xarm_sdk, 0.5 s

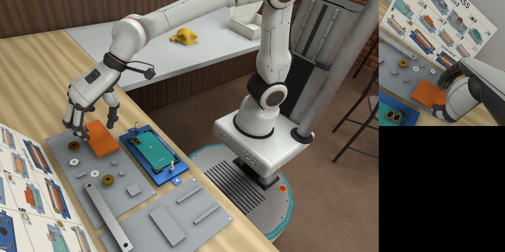R 637 -174 60, 1 0 -100, 100 -1 1, 57, tips 21 27 176, 34 105 178, 9 105 178, -14 57 93, -31 55 85. Base. Camera 837 396 616, -53 -52 -67, -77 63 12
arm.set_servo_cartesian([636.7, -173.8, 59.6, 179.5, 0.0, 89.3])
arm.set_gripper_position(354)
arm.move_thumb(21.3, 27.1, 176.4)
arm.move_index(33.5, 105.1, 177.7)
arm.move_middle(8.7, 105.2, 178.0)
arm.move_ring(-13.9, 57.2, 93.4)
arm.move_little(-30.5, 55.3, 84.6)
base.move(0.0, 0.0, 0.0)

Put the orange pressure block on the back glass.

arm.set_servo_cartesian([636.2, -173.3, 40.8, 179.5, 0.0, 89.3])
arm.set_gripper_position(356)
arm.move_thumb(21.5, 27.4, 176.4)
arm.move_index(33.5, 106.0, 178.0)
arm.move_middle(8.7, 105.2, 178.1)
arm.move_ring(-13.9, 57.1, 93.4)
arm.move_little(-30.2, 55.3, 84.7)
base.move(-0.1, 0.0, 0.0)
